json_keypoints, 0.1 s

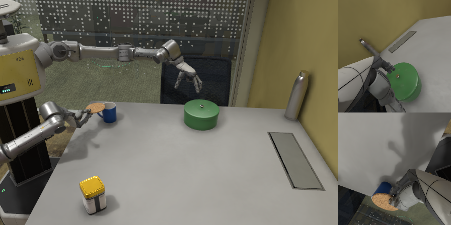R 354 239 121, -29 96 0, -1 0 -100, 1, tips 17 39 134, 25 56 136, 7 58 135, -11 47 60. L 595 706 202, 1 -4 -100, -83 -56 1, 104, tips 9 10 133, 26 -112 135, 7 -112 136, -11 -43 71. Camera 1502 -314 906, -60 59 -53, 69 73 3
{"right": {"points": [388.5, 124.6, 121.0, 353.7, 239.4, 131.6, 353.6, 239.4, 110.2], "thumb": [16.6, 39.0, 134.4], "index": [25.4, 55.7, 136.1], "middle": [7.1, 57.6, 135.1], "ring": [-10.8, 47.0, 60.1]}, "left": {"points": [593.6, 710.4, 322.3, 543.7, 670.8, 203.2, 646.0, 740.4, 201.6], "thumb": [8.7, 10.2, 133.0], "index": [26.0, -112.5, 134.8], "middle": [6.8, -112.4, 135.5], "ring": [-11.1, -43.3, 71.0]}}

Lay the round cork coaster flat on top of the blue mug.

{"right": {"points": [390.3, 172.7, 119.9, 348.4, 285.2, 129.9, 348.5, 285.2, 109.9], "thumb": [17.4, 52.7, 129.6], "index": [23.2, 47.0, 132.9], "middle": [6.2, 52.0, 131.9], "ring": [-10.8, 47.1, 60.1]}, "left": {"points": [593.8, 710.2, 322.4, 543.8, 670.6, 203.4, 646.2, 740.0, 201.6], "thumb": [9.0, 10.2, 133.1], "index": [26.0, -112.7, 135.5], "middle": [6.8, -112.3, 135.4], "ring": [-11.1, -43.2, 71.4]}}
